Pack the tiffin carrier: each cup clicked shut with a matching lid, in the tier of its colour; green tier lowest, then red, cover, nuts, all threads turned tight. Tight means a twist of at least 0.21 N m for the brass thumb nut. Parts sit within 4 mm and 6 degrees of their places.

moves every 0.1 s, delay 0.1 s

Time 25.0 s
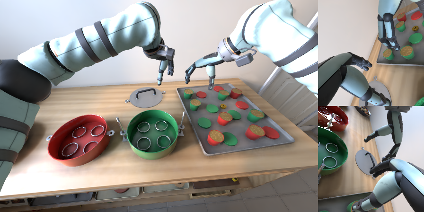C543 R535555336501600500418500557072t513497605i518581606m503582605e602542279 L505554347500600500448500415076t513505604i518416606m504416606e427530298 E504529

hold
R499498498
R499497498
hold
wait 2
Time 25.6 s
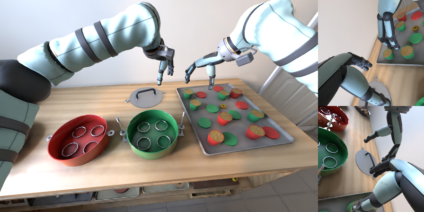C543 R534555336501600500418500557072t513497605i518581606m503582605e602542279 L505555347500600500448500415076t513505604i518416606m504416606e427530298 E504529

B501497500
B502488499
B504475498
B506462498
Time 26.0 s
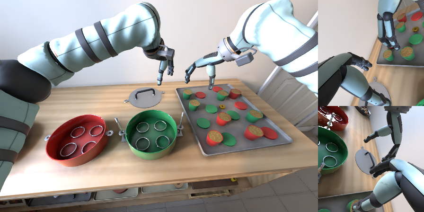C543 R535555336501600500418501557072t513497605i518581606m503582605e603542279 L505555347500600500448500415076t513505604i518416606m504416606e428530298 E504529

B508451497
B509444497
B509440496
B509439496
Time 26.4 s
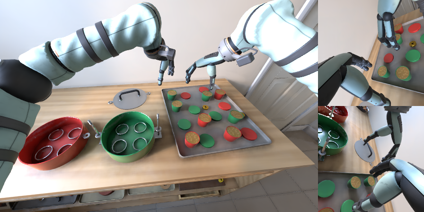C543 R535555336500600500418500557072t513497605i518581606m503582605e599542279 L505555347499600500448500415076t513505604i518416606m504416606e424530298 E504529

B509442496
B509448497
B507456497
B505466498
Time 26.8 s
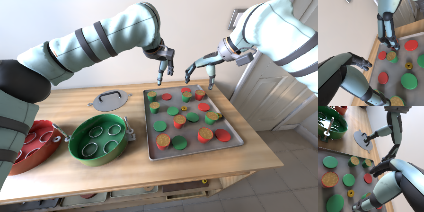C543 R534555336500600500418500557072t513497605i518581606m503582605e598542279 L505554347499600500448500415076t513505604i518416606m504416606e423530298 E504529

B504479499
L495498497500500499500
hold
L496498499
